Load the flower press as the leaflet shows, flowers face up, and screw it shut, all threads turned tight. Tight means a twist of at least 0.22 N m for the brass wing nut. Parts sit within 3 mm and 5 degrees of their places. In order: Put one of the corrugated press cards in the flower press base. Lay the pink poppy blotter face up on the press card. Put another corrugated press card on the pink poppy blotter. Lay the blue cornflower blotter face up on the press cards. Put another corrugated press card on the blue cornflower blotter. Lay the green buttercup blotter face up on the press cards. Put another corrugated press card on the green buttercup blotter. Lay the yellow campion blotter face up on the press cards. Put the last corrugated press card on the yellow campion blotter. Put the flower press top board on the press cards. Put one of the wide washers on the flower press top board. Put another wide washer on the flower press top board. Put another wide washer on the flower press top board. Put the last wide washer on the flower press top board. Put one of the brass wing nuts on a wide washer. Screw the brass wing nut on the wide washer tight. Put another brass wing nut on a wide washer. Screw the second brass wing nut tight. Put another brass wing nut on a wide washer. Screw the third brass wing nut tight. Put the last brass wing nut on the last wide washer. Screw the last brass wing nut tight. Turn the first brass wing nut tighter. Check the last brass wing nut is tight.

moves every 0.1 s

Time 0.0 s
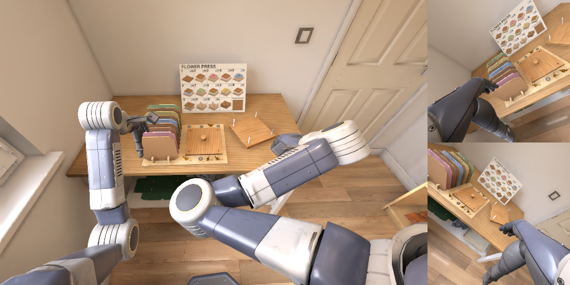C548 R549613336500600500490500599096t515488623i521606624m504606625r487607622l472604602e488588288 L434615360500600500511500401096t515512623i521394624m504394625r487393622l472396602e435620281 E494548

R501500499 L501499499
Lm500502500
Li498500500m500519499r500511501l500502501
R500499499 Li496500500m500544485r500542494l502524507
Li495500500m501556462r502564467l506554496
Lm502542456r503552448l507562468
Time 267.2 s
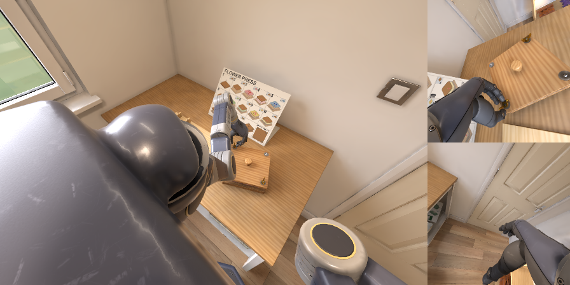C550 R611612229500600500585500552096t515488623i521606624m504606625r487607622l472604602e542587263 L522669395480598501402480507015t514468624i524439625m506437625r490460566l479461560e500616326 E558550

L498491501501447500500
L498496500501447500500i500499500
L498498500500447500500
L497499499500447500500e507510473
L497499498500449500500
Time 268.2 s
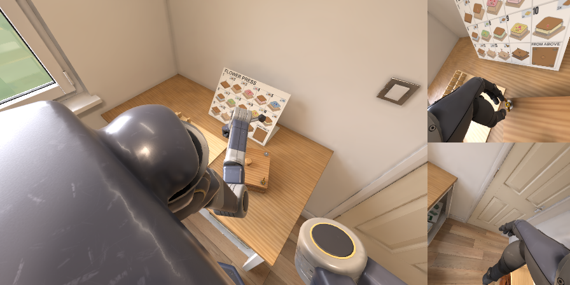C550 R611612229500600500585500552096t515488623i521606624m504606625r487607622l472604602e542587263 L521667394507598481531480407016t514468624i524438625m506437625r490460566l479461560e507624303 E558550

L499499496500448501500
L500499496500447501500
L500500496500447500500
L500502497500451500500
L500507498500469501500
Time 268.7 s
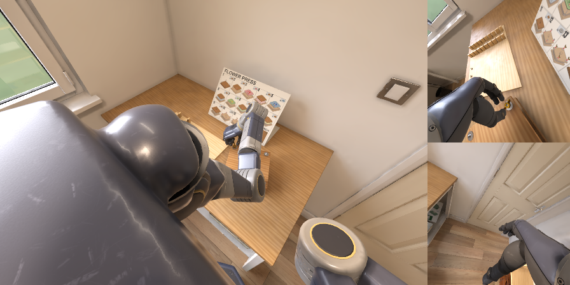C550 R611612229500600500585500552096t515488623i521606624m504606625r487607622l472604602e542587263 L522668393519598494593480470016t514468624i524438625m506437625r490460566l479461560e518616310 E558550

L499511498
L499508498
hold
hold
L500499499
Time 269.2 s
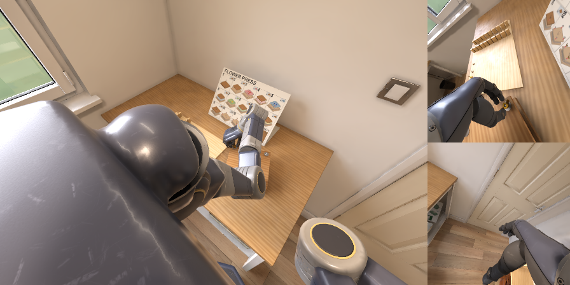C550 R611612229500600500585500552096t515488623i521606624m504606625r487607622l472604602e542587263 L521671393518598494595481474016t514468624i524438625m506437625r490460566l479461560e518615311 E558550

L500500499501503500500
L499502500500522499500e495509488
L499503501500543499500
L499501501500552500500
L499499501500553500500
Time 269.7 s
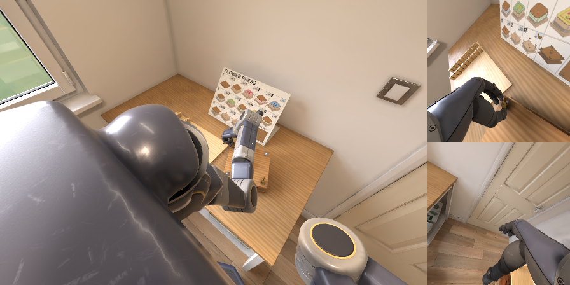C550 R611612229500600500585500552096t515488623i521606624m504606625r487607622l472604602e542587263 L521672393512598484560480423017t516469624i524437625m506437625r490460566l479461560e513621305 E558550

L500499501500552500500i500499500
L500500501501551500500t499495499i499502500m500503499r500500498l500499499
L501500501501550499500t499492498i499504499m500504498r500500497l500500497
L501499500500550499500l501500497
L501499500500549500500i500504499r500500497l501500497
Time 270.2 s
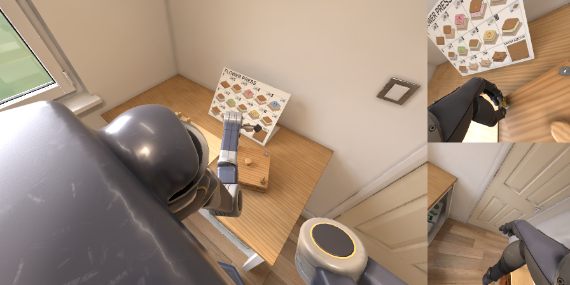C550 R611612229500600500585500552096t515488623i521606624m504606625r487607622l472604602e542587263 L521672394494598481471480406011t516466623i523438625m506441624r491460564l479461557e503626304 E558550

L502499500500549500500t499496499m500501500r500500497l501499497
L502499500500551499500t499498499
L502499499500553499500t499500500i500501500m500499501r500500497l500500498
L502499498500554500500r499499498l499499499
L502499497500554500500t500501501e499482533
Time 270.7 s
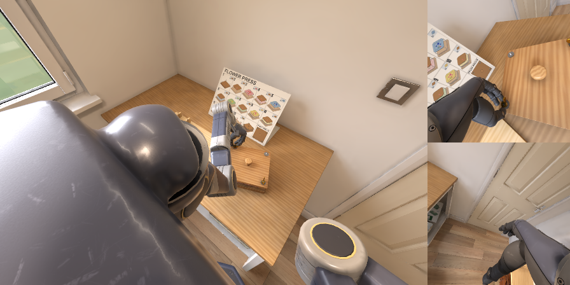C550 R611612229500600500585500552096t515488623i521606624m504606625r487607622l472604602e542587263 L522672395481598495406480473012t515466624i524438625m506441624r490460560l479460554e500622316 E558550

L502499497500553499500m500499501r499499501l500500501
L501499496500553500500i500501500r500499502l501501502
L500499496500553500500t499500500i500499500r500500503l501501502
L499498496500546500500m500499500l500500502
L499495498500508500500r500500502l500500502
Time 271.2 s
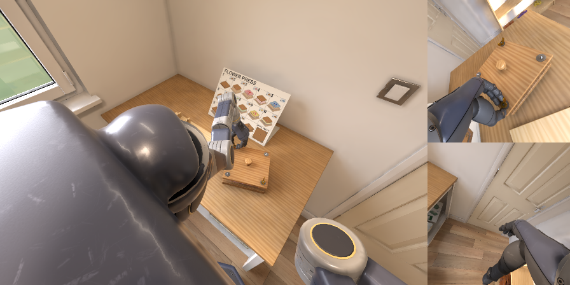C550 R611612229500600500585500552096t515488623i521606624m504606625r487607622l472604602e542587263 L523672394483598511419480556015t515467624i524437625m506439625r490459563l478460556e499611332 E558550

L499491500500468500500
L498488500500450500500t500501500m500498500r500500502l500500502
L498487500501447500500r500500502
L498492500501447500500r500500502e509517469
L498496500500447500500
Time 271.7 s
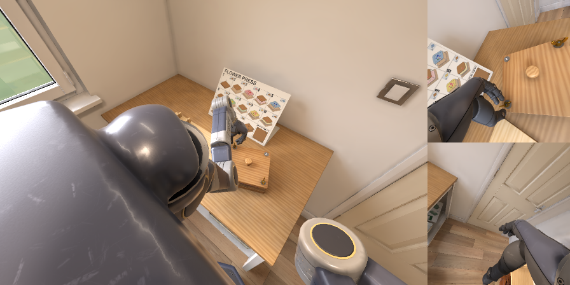C550 R611612229500600500585500552096t515488623i521606624m504606625r487607622l472604602e542587263 L522667395481598493408480468016t515468624i524437625m506437625r490459565l478460559e501620319 E558550

L497498500500447500500l501501501
L497499500500448500500
L497499498500449500500
L498499498501450500500
L498499497501450500500
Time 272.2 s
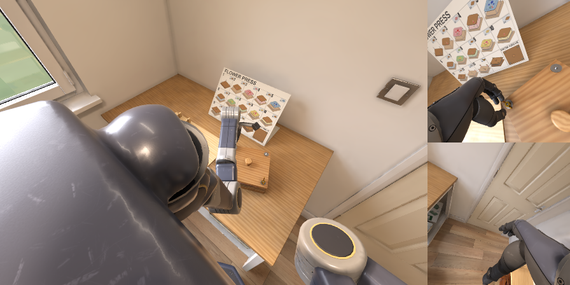C550 R611612229500600500585500552096t515488623i521606624m504606625r487607622l472604602e542587263 L521667394495598481475480405016t515468624i524437625m506437625r490459566l479461560e503625305 E558550

L498499497500450500500
L499499497500450500500
L499499497500449500500
L499499497500448500500
L500499496500447500500e526482513
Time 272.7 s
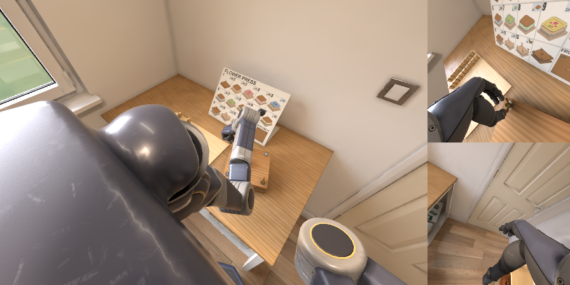C550 R611612229500600500585500552096t515488623i521606624m504606625r487607622l472604602e542587263 L521667393513598485565480426016t515468624i524437625m506437625r490459566l479461560e511622304 E558550

L500500496500447500500
L501502497500451500500
L500507498500469501500
L499512499500493500500
L498511500500521500500
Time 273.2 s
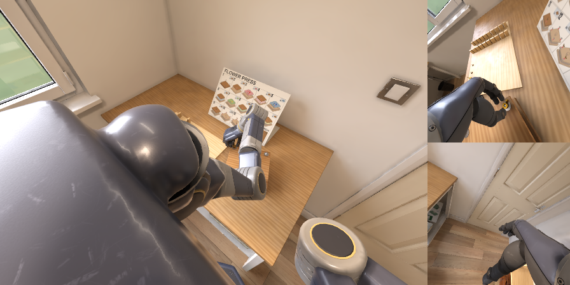C550 R611612229500600500585500552096t515488623i521606624m504606625r487607622l472604602e542587263 L521672393519598493593480468016t515468624i524437625m506437625r490459566l479461560e518615310 E558550

L499506500500543500500
L500501500500552500500
L499499501500553500500
L500499501500553500500
L500499501500552499500i500501500
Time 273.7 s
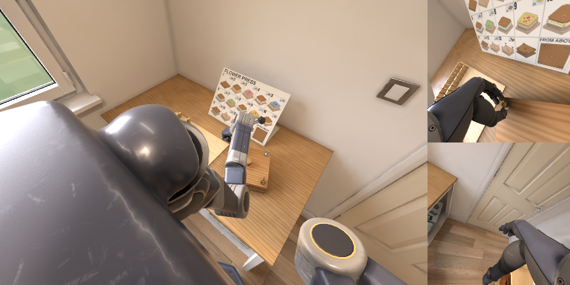C550 R611612229500600500585500552096t515488623i521606624m504606625r487607622l472604602e542587263 L521672394504598481526480405017t516469625i524437625m506437625r490459566l479461560e508624302 E558550

L500499501500550499500t498499500
L501499501500549499500i500502500
L501499500500549500500t497499500
L502499499500550499500
L502499499500552499500t497499499e498493522
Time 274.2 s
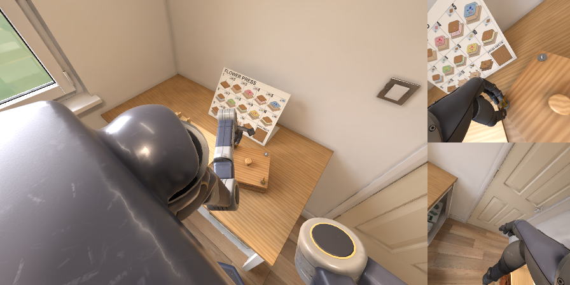C550 R611612229500600500585500552096t515488623i521606624m504606625r487607622l472604602e542587263 L521673395487598484438480424017t515469625i524436626m506437625r490459566l479461560e502625307 E558550

L502499499500553499500i499503499
L502499498500553499500
L502499497500553499500
L501499497500553500500t500499500
L501499497500553500500
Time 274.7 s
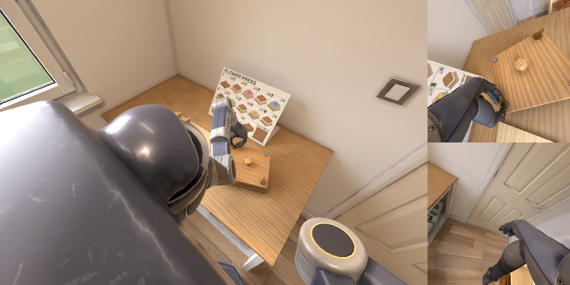C550 R611612229500600500585500552096t515488623i521606624m504606625r487607622l472604602e542587263 L523673395480598502403480512017t514469624i523437625m506437625r490459566l479461560e500618323 E558550

L501498496500554499500
L499498496500550499500i501502500
L499499497500530500500t501498500
L499499498500510500500t501499500
Li500502499
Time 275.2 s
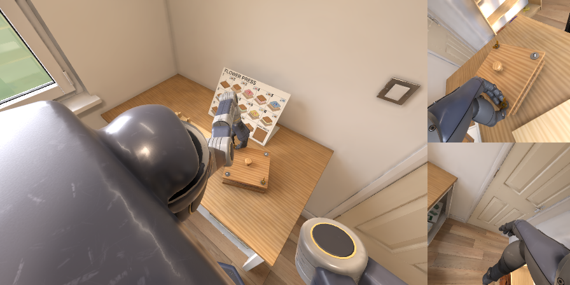C550 R611612229500600500585500552096t515488623i521606624m504606625r487607622l472604602e542587263 L523673394485598512426481564016t515468624i524438626m506437625r490459566l479461560e498609334 E558550

hold
L499498499501496500500
L499495500501477500500t500501500
L499491500500457500500e506517477
L499488500500449500500
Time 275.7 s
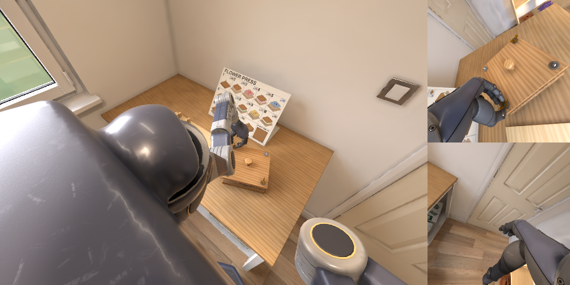C550 R611612229500600500585500552096t515488623i521606624m504606625r487607622l472604602e542587263 L523670394481598505406481526016t515469624i524439625m506437625r490459566l479461560e499614329 E558550

L498487500500448500500i500499500
L498491501500447500500
L498496501500447500500
L498499500500447501500
L497499499500447501500
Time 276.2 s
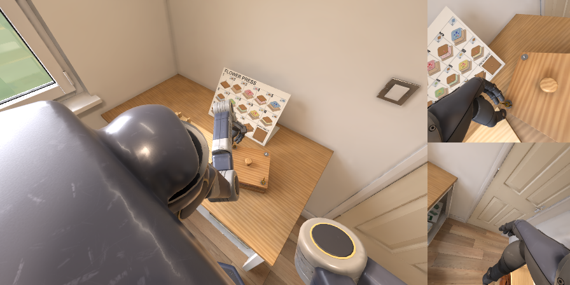C550 R611612229500600500585500552096t515488623i521606624m504606625r487607622l472604602e542587263 L522668395485598486428480434016t515469624i524438625m506437625r490459566l479461560e502623313 E558550

L497499498501449500500
L498499497501450500500e508504480
L498499497500450500500
L499499497500450500500
L499499497500450500500
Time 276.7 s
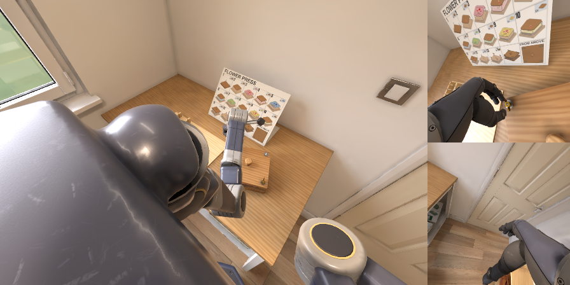C550 R611612229500600500585500552096t515488623i521606624m504606625r487607622l472604602e542587263 L521668394502598480513480403016t515469624i524438625m506437625r490459566l479461560e506625303 E558550

L499498497500449500500
L499499497500448500500
L500499497500447500500
L500500496500447500500
L500502496500451501500
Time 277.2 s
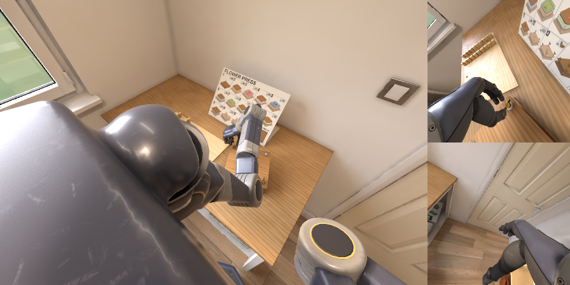C550 R611612229500600500585500552096t515488623i521606624m504606625r487607622l472604602e542587263 L521668393518598491588480457016t515469624i524438625m506437625r490459566l479461560e516618307 E558550

L500507498500469501500
L499512499500493500500
L499511500500521499500
L499506500500543500500
L499501500500552500500
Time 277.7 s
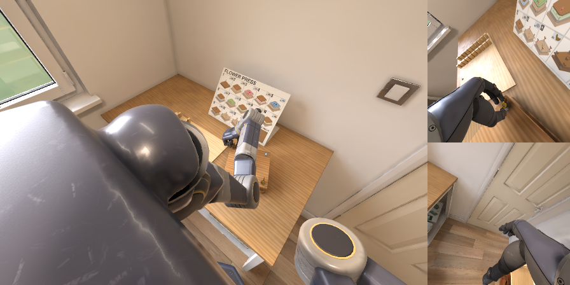C550 R611612229500600500585500552096t515488623i521606624m504606625r487607622l472604602e542587263 L521673393516598488581480444016t515469624i524438625m506437625r490459566l479461560e514619307 E558550

L500499501500553500500
L500499502500552500500e483512490
L500499502500552499500t499499500i500500501
L501499501500550499500
L501499500501549499500
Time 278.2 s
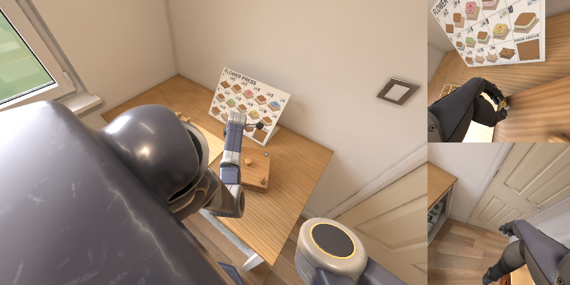C550 R611612229500600500585500552096t515488623i521606624m504606625r487607622l472604602e542587263 L521673394498598480489480403018t516470625i524437626m506437625r490459566l479461560e505626303 E558550

L501499500500549499500t498498499
L502500499500550500500
L502500499500551500500i500502499
L502499499500553500500
L502499498500554500500
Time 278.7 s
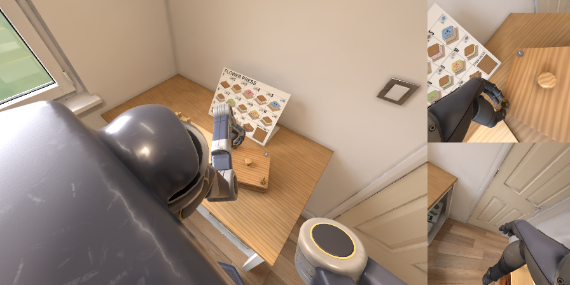C550 R611612229500600500585500552096t515488623i521606624m504606625r487607622l472604602e542587263 L522673395482598490413480455017t515469624i524437626m506437625r490459566l479461560e501623313 E558550

L502499497500553499500i499502499
L501499496500553499500
L501499496501553499500
L501498496501553500500
L500497496500546500500t500499500
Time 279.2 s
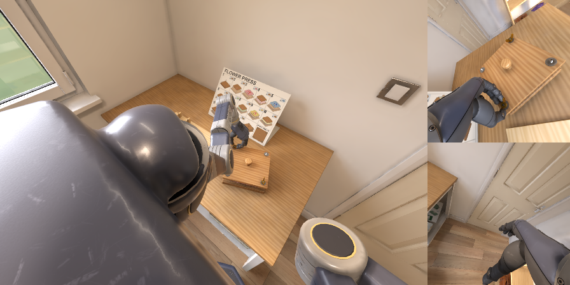C550 R611612229500600500585500552096t515488623i521606624m504606625r487607622l472604602e542587263 L523673394483598510415480549017t514469624i523437625m506437625r490459566l479461560e498614330 E558550

L499495498500508500500i501502500e504493506
L499491500500468500500t500498501e506512484
L498488500500450500500t500500501e506519474
L498487501501447500500t501501500i500499500
L498491501501447500500
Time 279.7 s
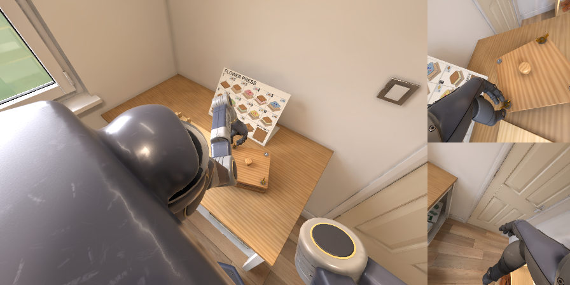C550 R611612229500600500585500552096t515488623i521606624m504606625r487607622l472604602e542587263 L522668395480598498403480487015t515468625i524439625m506437625r490459566l479461560e501618323 E558550

L497496500500448500500
L497499500500448500500
L497499499500447500500
L498499498500448500500
L498499498500450500500
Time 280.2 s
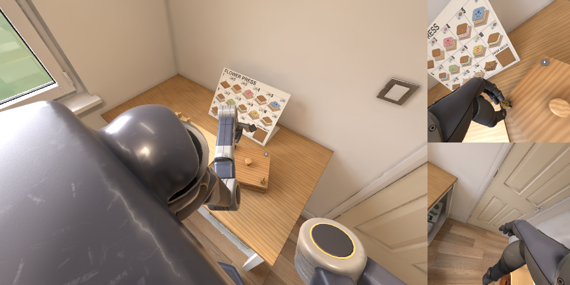C550 R611612229500600500585500552096t515488623i521606624m504606625r487607622l472604602e542587263 L521668394490598483450480416016t515469624i524438625m506437625r490459566l479461560e502625307 E558550

L498499498500450500500e511501486
L498499497500450500500
L499498497500450500500
L499498497500449500500
L499499496500448501500
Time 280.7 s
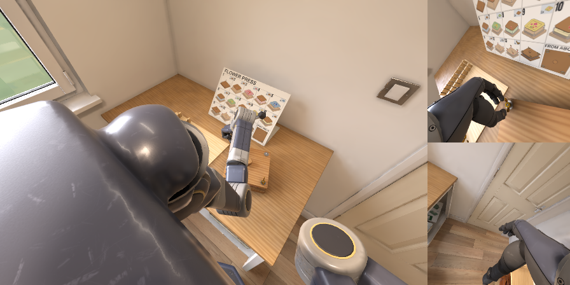C550 R611612229500600500585500552096t515488623i521606624m504606625r487607622l472604602e542587263 L521667393510598483549480415016t515469624i524438625m506437625r490459566l479461560e509623303 E558550

L500499496500447501500
L500500496500447500500
L500502497500451500500
L500507498500469501500
L499512499
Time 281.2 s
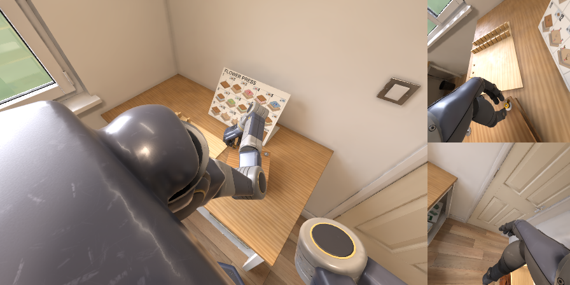C550 R611612229500600500585500552096t515488623i521606624m504606625r487607622l472604602e542587263 L521670393518598494595481474016t515469624i524438625m506437625r490459566l479461560e519615311 E558550

L499509498
hold
hold
L500499499
L500499499500504500500
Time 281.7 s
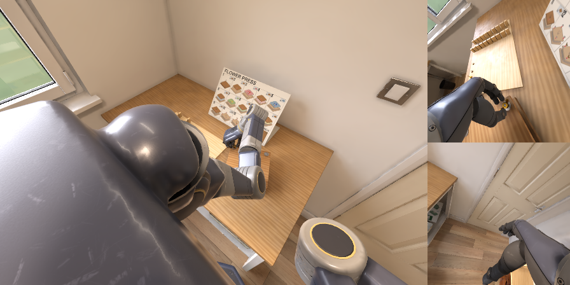C550 R611612229500600500585500552096t515488623i521606624m504606625r487607622l472604602e542587263 L522672393518598494594481473016t515469624i524438625m506437625r490459566l479461560e518615311 E558550

L499501500500522499500
L499503501500542499500
L499502501500552500500e482518480
L499500501501553500500
L500499501501552500500t498499500
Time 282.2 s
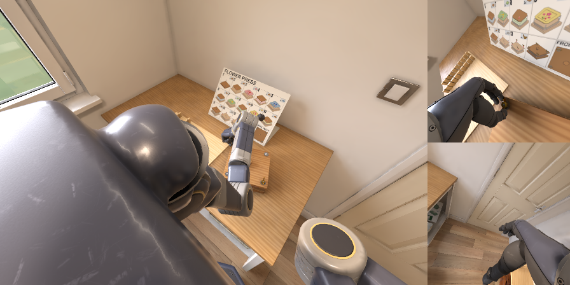C550 R611612229500600500585500552096t515488623i521606624m504606625r487607622l472604602e542587263 L521673394508598482544480412018t517470624i524437625m506437625r490459566l479461560e510623303 E558550

L501499501500551500500
L501500501500550499500i500501500
L501500501500549499500t498499500
L501499500500549500500t498498500
L502500499500550500500i500502500
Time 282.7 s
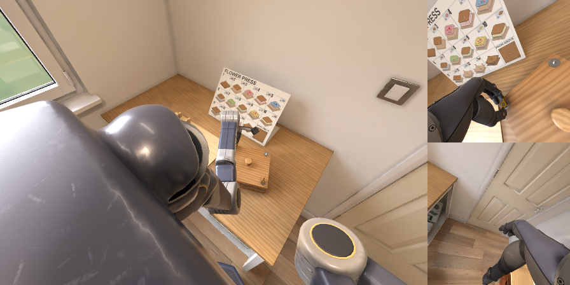C550 R611612229500600500585500552096t515488623i521606624m504606625r487607622l472604602e542587263 L521673395490598483454480413017t515469625i524437626m506437625r490459566l479461560e503626305 E558550

L502500499500551499500
L502499499499553499500t498499499
L502499498500554499500
L502499498500553499500
L501499497500553500500e499480533
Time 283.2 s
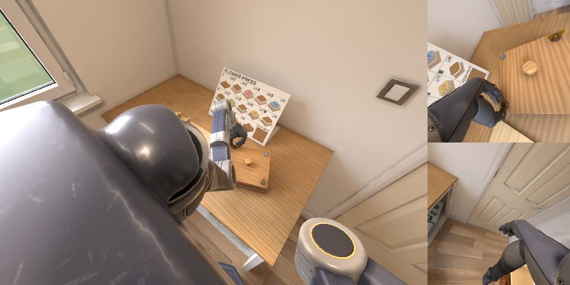C550 R611612229500600500585500552096t515488623i521606624m504606625r487607622l472604602e542587263 L523673395480598498402480492017t514469624i524438626m506437625r490459566l479461560e500620320 E558550

L501499496500553500500
L501499496500553500500t500499500i500502499
L499498497500546500500
L498494498500509500500
L499491500501468500500
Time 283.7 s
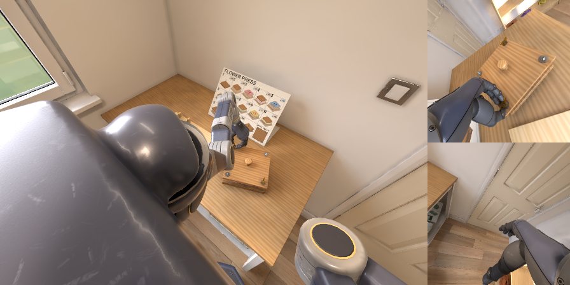C550 R611612229500600500585500552096t515488623i521606624m504606625r487607622l472604602e542587263 L523672394482598509413480545015t514468624i524438625m506437625r490459566l479461560e499611332 E558550

L499488500501450500500t501500500
L498487500500447499500t501501500i499500500
L497491500500447500500i500499500
L497496500500447500500e508515470
L498499500501447500500
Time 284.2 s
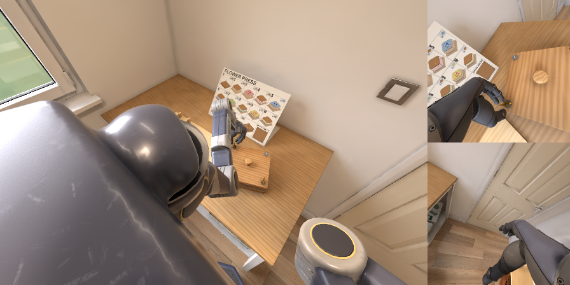C550 R611612229500600500585500552096t515488623i521606624m504606625r487607622l472604602e542587263 L522668395483598490416480450016t515469624i524438625m506437625r490459566l479461560e502622316 E558550

L498499499500448500500
L497499499500449500500
L497499498500449500500
L498499497500450500500
L499499497500451500500
